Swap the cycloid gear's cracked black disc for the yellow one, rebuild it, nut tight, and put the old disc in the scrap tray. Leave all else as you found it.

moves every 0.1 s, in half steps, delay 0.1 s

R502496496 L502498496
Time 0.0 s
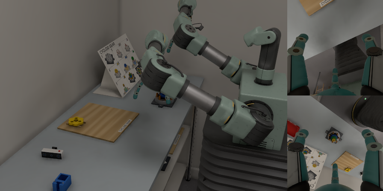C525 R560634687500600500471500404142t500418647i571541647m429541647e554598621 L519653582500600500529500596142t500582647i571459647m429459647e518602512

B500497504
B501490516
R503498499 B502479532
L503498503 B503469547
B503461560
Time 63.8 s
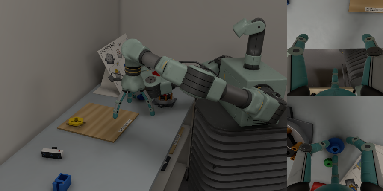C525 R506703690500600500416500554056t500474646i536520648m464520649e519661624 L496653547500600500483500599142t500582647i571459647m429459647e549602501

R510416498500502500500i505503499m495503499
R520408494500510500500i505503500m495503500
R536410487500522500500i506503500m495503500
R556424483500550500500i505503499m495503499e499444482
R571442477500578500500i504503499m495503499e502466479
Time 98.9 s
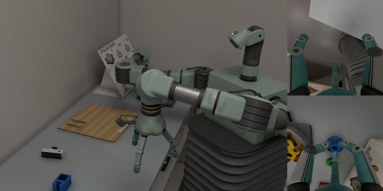C525 R506703691500600500423500564021t500481647i515508647m483509647e487645625 L511653471500600500445500583142t500582647i571459647m429459647e578603450

Rm513493493
Ri487494493
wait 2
R503480499
R503460499
R504428500
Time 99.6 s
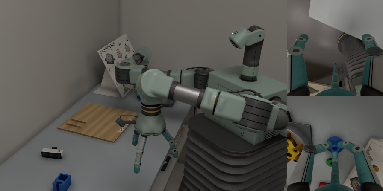C525 R506703691500600500423500564019t500482646i514508646m484509646e487644625 L511653471500600500445500583142t500582647i571459647m429459647e578603450

R512402498500498500500
R534390493500494500500
R558392488500488500500
R592416479500478500500
R618444475500470500500
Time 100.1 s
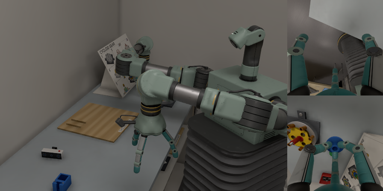C525 R509687691500600500421500562019t500482646i514508646m484509646e488632625 L511653471500600500445500583142t500582647i571459647m429459647e578603450

R630470472498464499500e521430522
R626486472498462499500
R607494475498462499500
R588502479500466500500
R559514484500474500500i487495494m513492493
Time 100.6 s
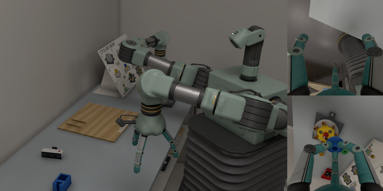C525 R529680686500600500411500546019t500482646i514508646m484509646e492619629 L511653471500600500445500583142t500582647i571459647m429459647e578603450

R536528492
R517536496
R510536498
R504526500
hold
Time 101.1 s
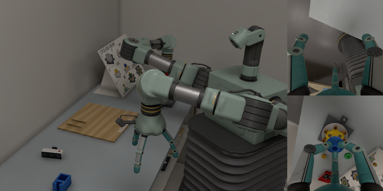C525 R538685684499600500406500533019t500482646i514508646m484509646e493619633 L511653471500600500445500583142t500582647i571459647m429459647e578603450

hold
hold
hold
R503500499
R503504499
R503508497
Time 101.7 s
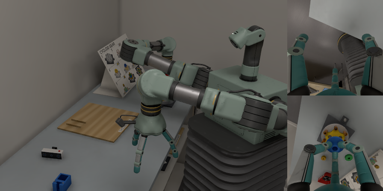C525 R538687684500600500406500533019t500482646i514508646m484509646e493620633 L511653471500600500445500583142t500582647i571459647m429459647e578603450

R503510497
R503512499
R503496499
hold
hold
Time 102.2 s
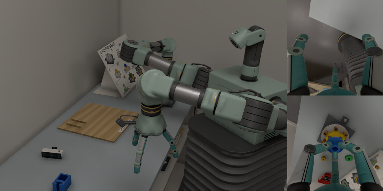C525 R538688684500600500406500533019t500483646i514508646m483510646e492621633 L511653471500600500445500583142t500582647i571459647m429459647e578603450

hold
hold
hold
hold
R503498497
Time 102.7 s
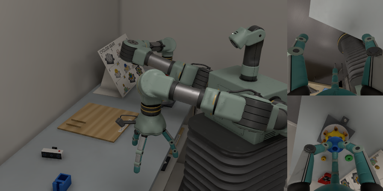C525 R538687684500600500406500533019t500483646i514508646m483509646e493620633 L511653471500600500445500583142t500582647i571459647m429459647e578603450

R503500497
R505500498
R506500501
R505500504
R502502505
R500502504
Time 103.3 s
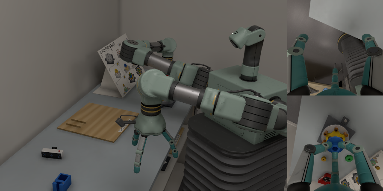C525 R539688684500600500406500533019t500483646i514508646m483509646e493621633 L511653471500600500445500583142t500582647i571459647m429459647e578603450

R497500501
R498500499
R499500497
R502500496
R502500495
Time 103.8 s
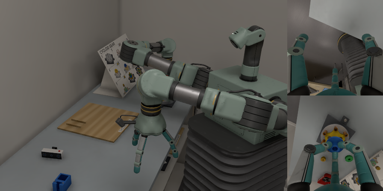C525 R538689684500600500406500533019t500482646i514508646m483509646e492621633 L511653471500600500445500583142t500582647i571459647m429459647e578603450

R503500497
R504500500
hold
hold
hold
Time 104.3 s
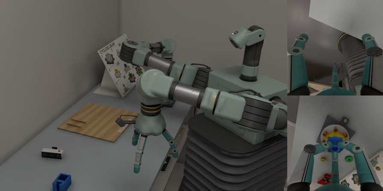C525 R538689684500600500406500533019t500483646i514508646m483509646e492621633 L511653471500600500445500583142t500582647i571459647m429459647e578603450

hold
R503500499
R503504499
R503508499
R503510499
R504512502
R504512502
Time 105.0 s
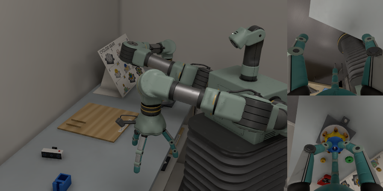C525 R538691684500600500406500533019t500483646i514508646m483509646e492622634 L511653471500600500445500583142t500582647i571459647m429459647e578603450

R504512500
R503510499
R503510499
R502494501i487495494m514491492
hold
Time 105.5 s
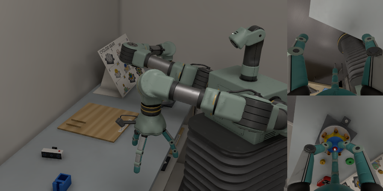C525 R538693684500600500406500533019t500483646i514508646m483509646e492624634 L511653471500600500445500583142t500582647i571459647m429459647e578603450

hold
hold
hold
hold
R504498500
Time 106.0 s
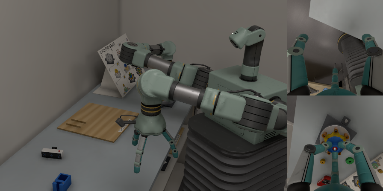C525 R538692684500600500406500533019t500482646i514508646m483509646e492623634 L511653471500600500445500583142t500582647i571459647m429459647e578603450

R505500498
hold
R506500501
R504500502
R501500503
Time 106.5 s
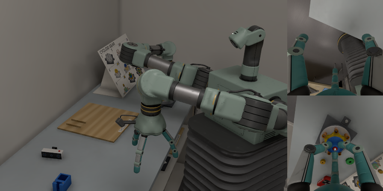C525 R539693684500600500406500533019t500482646i514508646m483509646e492623634 L511653471500600500445500583142t500582647i571459647m429459647e578603450

R499502502
R497502501
R498500499
R499500497
R502500496
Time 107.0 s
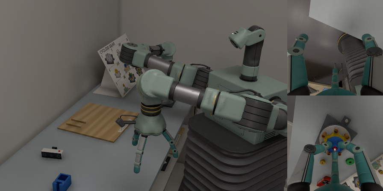C525 R538693684500600500406500533019t500482646i514508646m483509646e492624634 L511653471500600500445500583142t500582647i571459647m429459647e578603450

R504500495
Rt499509496m514493493
R504498500
hold
hold
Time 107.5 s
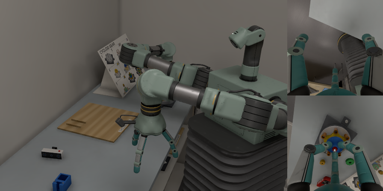C525 R538694684500600500406500533019t500482646i514508646m483509646e492624634 L511653471500600500445500583142t500582647i571459647m429459647e578603450

hold
R502500501
R502504501
R502506501
R503510499
R503498499
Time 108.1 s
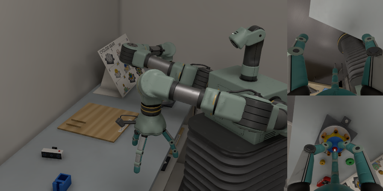C525 R538694684500600500406500533019t500482646i514508646m483509646e492624634 L511653471500600500445500583142t500582647i571459647m429459647e578603450

Rt499510495i489496495
hold
R502496501
hold
hold
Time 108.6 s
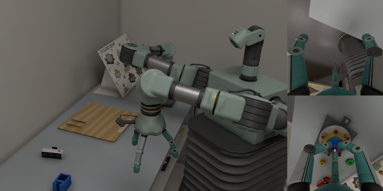C525 R538694684500600500406500533019t500483646i514509646m483509646e492624634 L511653471500600500445500583142t500582647i571459647m429459647e578603450

R503496499t499509496i489495495m515492492
R504498500
R507498499500496500500
R506500501500488500500
R504500502500482500500
